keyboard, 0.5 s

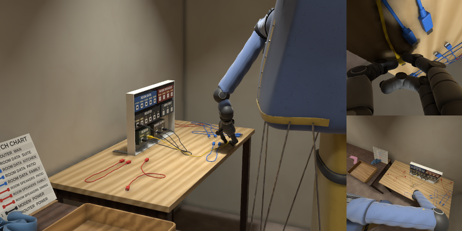R 320 728 2422, 13 78 61, -60 -43 67, 0, tips 0 -24 168, 15 3 174, -15 -25 119. Base. Camera 1573, 0 23 97, 100 0 0

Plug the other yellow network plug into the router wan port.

> a45 r83 s27 q12 l1
